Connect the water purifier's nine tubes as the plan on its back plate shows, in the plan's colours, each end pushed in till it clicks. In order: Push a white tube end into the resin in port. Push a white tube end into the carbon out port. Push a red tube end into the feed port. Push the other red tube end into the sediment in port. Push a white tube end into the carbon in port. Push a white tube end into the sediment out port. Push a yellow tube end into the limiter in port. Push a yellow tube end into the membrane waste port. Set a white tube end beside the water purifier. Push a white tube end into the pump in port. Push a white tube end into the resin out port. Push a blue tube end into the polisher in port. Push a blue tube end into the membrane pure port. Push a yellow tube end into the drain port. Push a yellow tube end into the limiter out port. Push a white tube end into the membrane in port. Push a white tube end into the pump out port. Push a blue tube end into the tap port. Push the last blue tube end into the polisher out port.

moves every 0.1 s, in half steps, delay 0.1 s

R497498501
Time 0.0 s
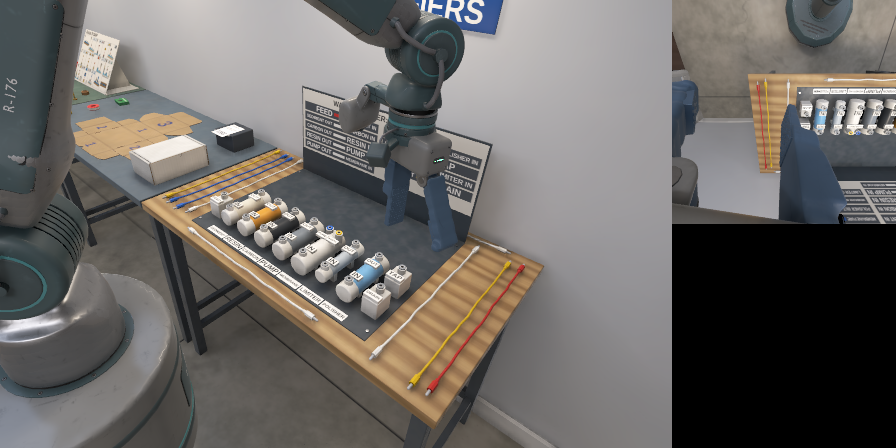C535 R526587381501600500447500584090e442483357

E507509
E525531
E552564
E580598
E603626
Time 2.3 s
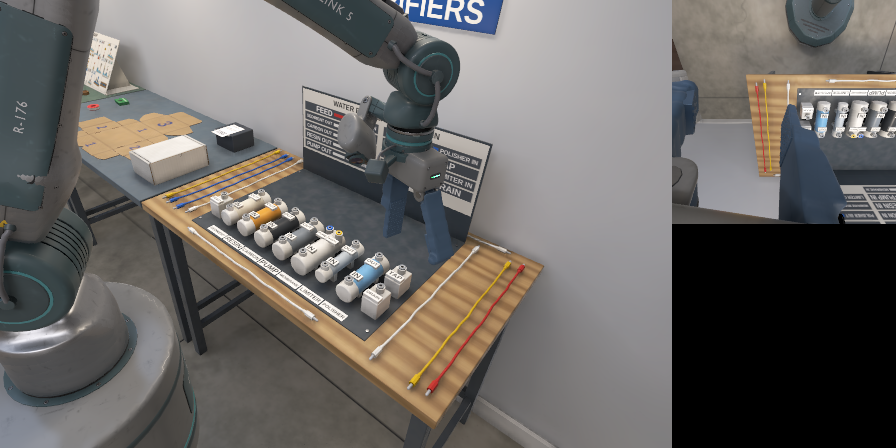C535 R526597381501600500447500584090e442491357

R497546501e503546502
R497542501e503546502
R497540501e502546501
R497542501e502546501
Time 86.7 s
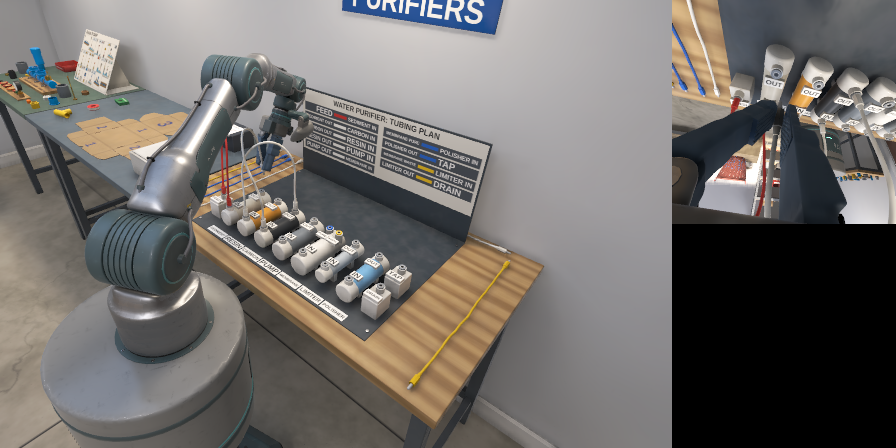C535 R447645529469585457576496436011e446562467

R492536499
R497522497501500502500
R499510496
R500502497
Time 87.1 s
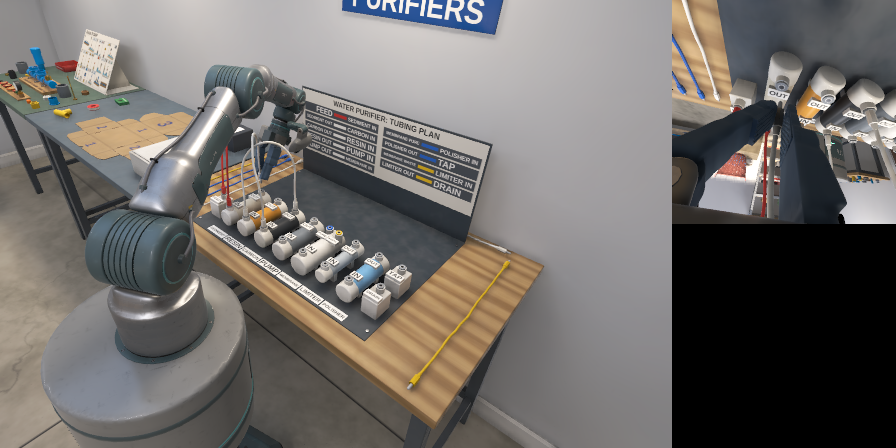C535 R446651529468584457577497436011e446565468

R500498497502500499500
hold
hold
hold
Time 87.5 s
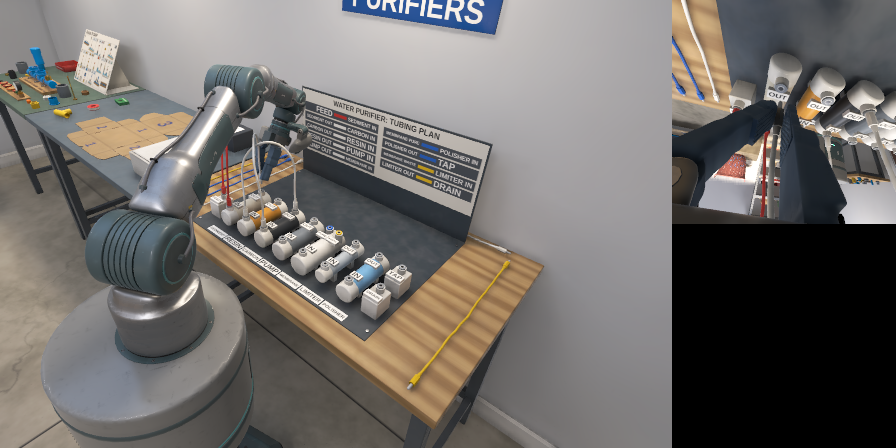C535 R446651529468585458577497436011e446565468

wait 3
R497502497
R496508498499500498500
R494514499496500498500
R496516501495500497500
R497520500
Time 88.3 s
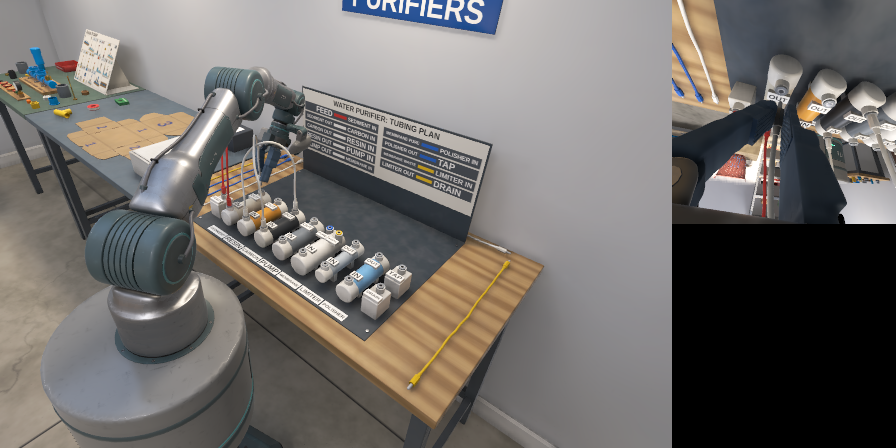C535 R446654529469584456577495436011e446568470

R499520498
R499520496
R499520496
R500522497
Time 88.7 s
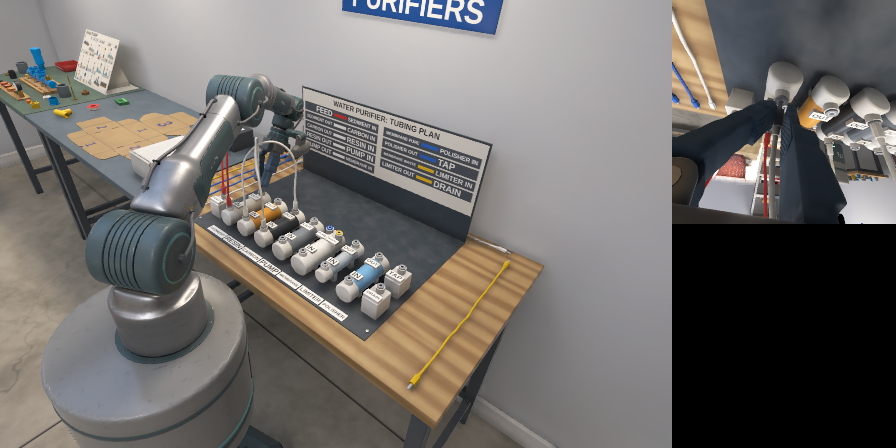C535 R446658529470584455577494436011e446571471

R499528498
R499532498
R499538498
R499532498
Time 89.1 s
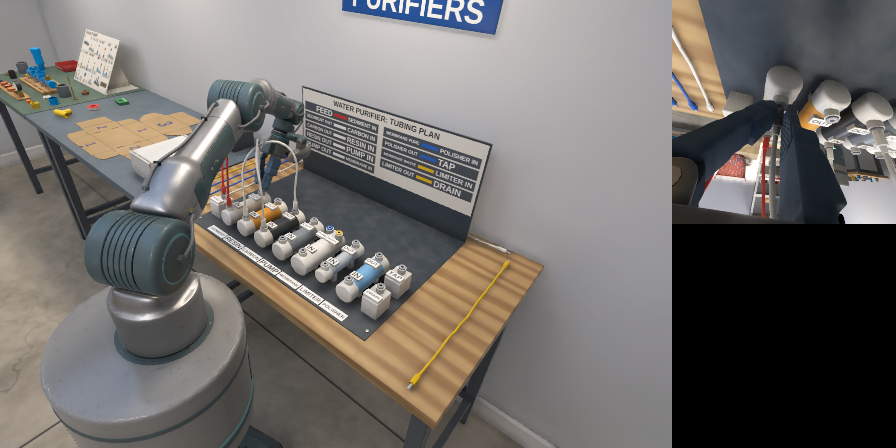C535 R446661529469584455577494436011e446575472

R499530498
R497518497
R497506497
R497498497
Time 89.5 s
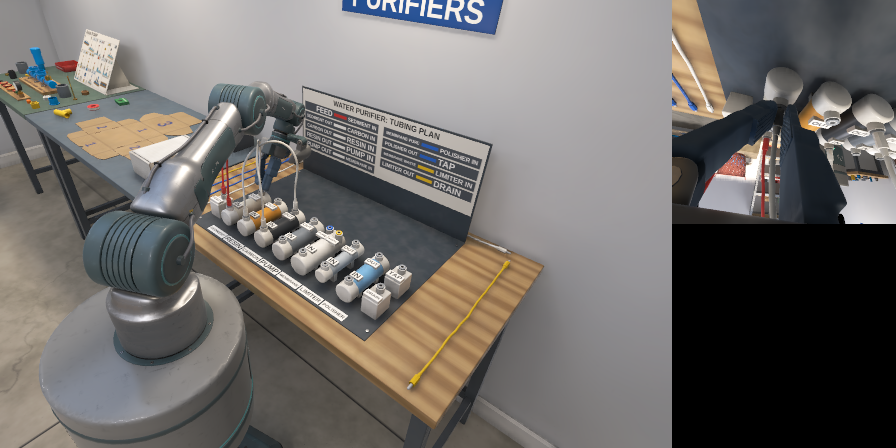C535 R446661530469583455577494436010e446575472

R497492497
hold
hold
R497492497502500499519
